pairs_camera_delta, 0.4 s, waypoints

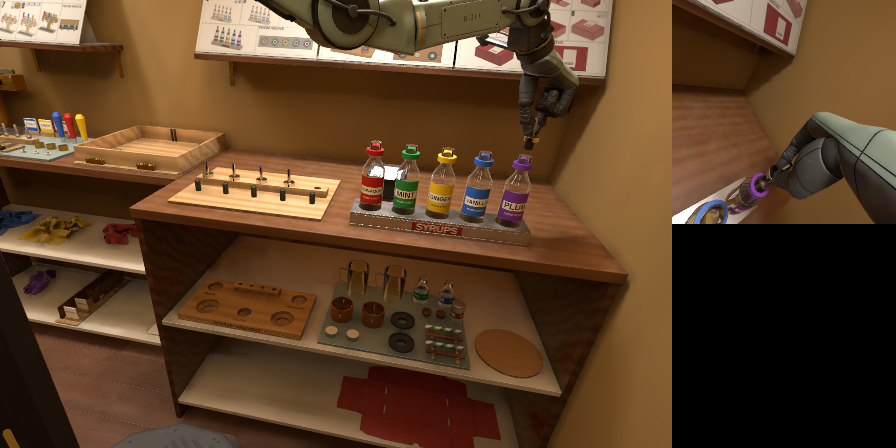R 432 -211 835, -1 88 47, 93 -17 33, 0, tips 20 45 148, 22 67 150, 8 54 76, -13 52 67. Base. Camera 439, 4 -89 -45

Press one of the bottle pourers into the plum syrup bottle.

position x=-1 y=+7 z=+5 rotation rx=+0.1 ry=+0.3 rz=-0.5 grip=+1 thumb thumb_x=+3 thumb_y=+13 thumb_z=-4 index index_x=+2 index_y=-11 index_z=-5 middle middle_x=+0 middle_y=+0 middle_z=+0 ring ring_x=+0 ring_y=+0 ring_z=+0 | base forward=+0 left=+0 turn_left=+0.0
